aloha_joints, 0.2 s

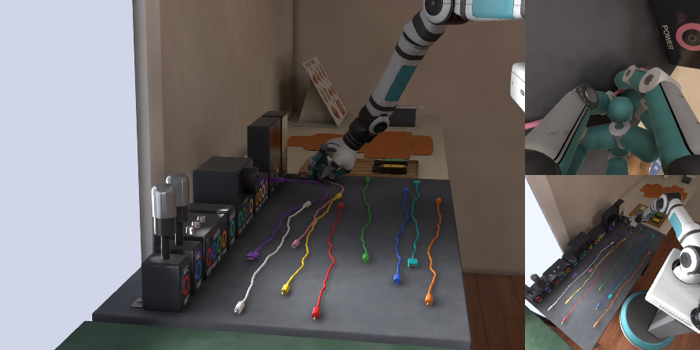R joints 47 80 64 -84 -20 131, 642 -503 5, 64 -18 -74, -4 -98 21, 15, tips 0 12 126, 17 -5 148, 10 14 147, 14 -10 106, 22 8 82. Torso joints 813. Base. Camera 361 1780 519, 19 -96 -21, -98 -19 0
[0.827, 1.402, 1.124, -1.459, -0.358, 2.284, 0.10, 0.000, 0.012, 0.126, 0.017, -0.005, 0.148, 0.010, 0.014, 0.147, 0.014, -0.010, 0.106, 0.022, 0.008, 0.082, 0.813, 0.000, 0.000, 0.000]

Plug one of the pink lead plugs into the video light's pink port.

[0.827, 1.404, 1.123, -1.461, -0.357, 2.286, 0.15, 0.000, 0.027, 0.102, 0.008, -0.002, 0.145, 0.006, 0.007, 0.145, 0.012, -0.017, 0.093, 0.020, 0.006, 0.093, 0.813, 0.000, 0.000, 0.000]
